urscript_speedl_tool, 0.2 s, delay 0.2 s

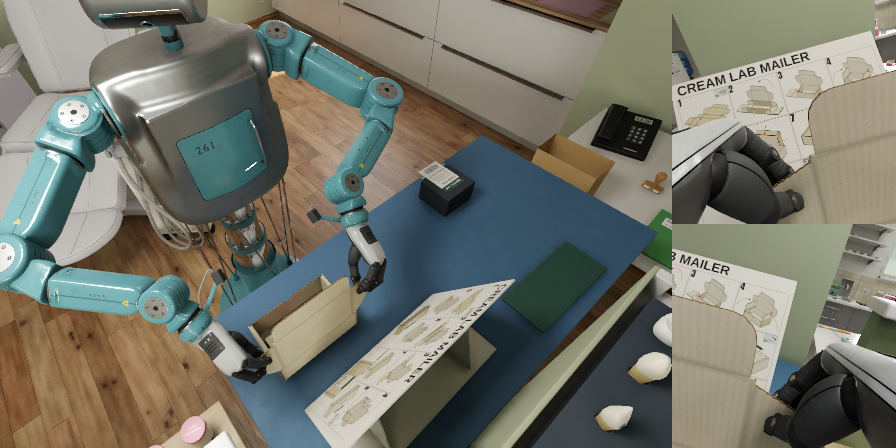R -186 739 264, 48 87 12, 46 -13 -88, 0, tips 16 39 124, 22 50 125, 4 52 125. L 11 738 422, -21 87 -44, -76 14 64, 0, tips 15 -39 124, 22 -51 125, 4 -51 126. Base. Camera 898, -5 77 63, 100 6 0

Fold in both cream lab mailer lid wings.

speedl(in_tool([0.003, -0.018, 0.004, 0.00, -0.01, 0.71]), a=5) # right
rq_move(255) # right
set_thumb([0.000, 0.000, 0.000]) # right
set_index([0.000, 0.000, 0.000]) # right
set_middle([0.000, 0.000, 0.000]) # right
speedl(in_tool([-0.001, 0.020, 0.000, -0.04, 0.02, -0.71]), a=5) # left
rq_move(255) # left
set_thumb([0.000, 0.000, 0.000]) # left
set_index([0.000, 0.000, 0.000]) # left
set_middle([0.001, 0.007, -0.003]) # left
set_base([0.000, 0.000, 0.00])
